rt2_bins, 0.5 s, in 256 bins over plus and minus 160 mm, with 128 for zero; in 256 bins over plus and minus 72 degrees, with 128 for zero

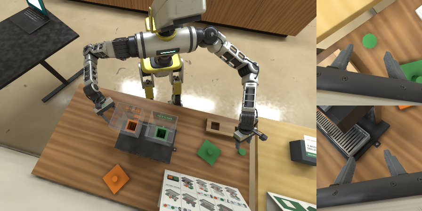R 321 -354 118, 61 35 -71, 50 -87 0, 62. L 590 365 89, 52 16 -84, 30 -95 0, 68. Base. Camera 619 -130 933, -38 6 -92, 16 99 -1

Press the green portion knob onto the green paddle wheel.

0 128 128 128 128 128 128 110 145 133 101 128 128 128 98 128 128 128
